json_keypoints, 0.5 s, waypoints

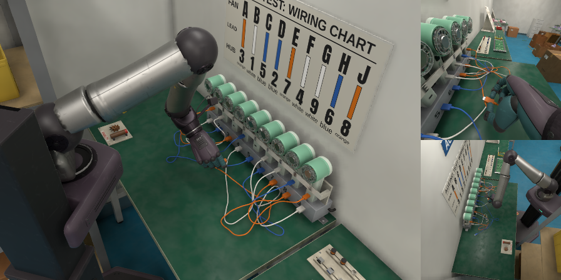R 365 -322 74, 25 -42 -87, -84 -53 2, 3, tips 18 34 106, 20 58 108, 6 45 63, -10 43 56, -22 42 51. Base. Camera -459 -472 901, 73 17 -66, 24 -97 1
{"arm": {"points": [334.8, -271.5, 178.7, 374.0, -315.7, 73.7, 355.0, -327.8, 74.0], "thumb": [17.8, 34.1, 105.7], "index": [19.5, 57.8, 107.6], "middle": [6.4, 45.4, 62.6], "ring": [-10.4, 43.1, 55.7], "little": [-21.9, 41.8, 51.0]}, "base": [0.0, 0.0, 0.000]}

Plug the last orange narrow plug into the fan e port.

{"arm": {"points": [379.8, -324.7, 176.0, 429.6, -359.0, 71.8, 415.8, -374.1, 72.2], "thumb": [19.5, 47.1, 97.9], "index": [21.3, 42.4, 97.5], "middle": [6.4, 44.6, 63.1], "ring": [-10.7, 43.5, 55.5], "little": [-21.1, 40.6, 52.2]}, "base": [-0.3, 0.1, 0.000]}
